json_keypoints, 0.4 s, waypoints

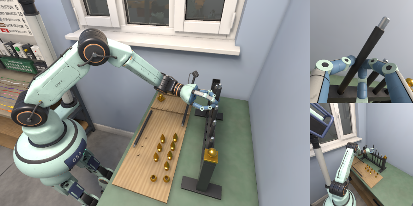R 692 256 311, 96 -27 -1, -27 -96 -2, 8, tips 0 -21 146, 5 5 144, -5 5 143. Base. Camera 646 -309 787, -27 69 -67, 95 32 -5
{"arm": {"points": [576.1, 287.6, 311.6, 695.4, 268.8, 311.4, 688.1, 242.3, 310.7], "thumb": [0.0, -20.6, 146.3], "index": [5.5, 5.0, 143.9], "middle": [-5.1, 5.1, 143.4]}, "base": [0.0, 0.0, 0.000]}

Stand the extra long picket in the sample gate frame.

{"arm": {"points": [576.2, 287.6, 306.4, 695.2, 267.6, 306.0, 688.5, 243.5, 305.4], "thumb": [0.0, 1.0, 134.7], "index": [-14.2, -7.8, 128.7], "middle": [13.4, -7.6, 129.3]}, "base": [0.1, -0.1, 0.000]}
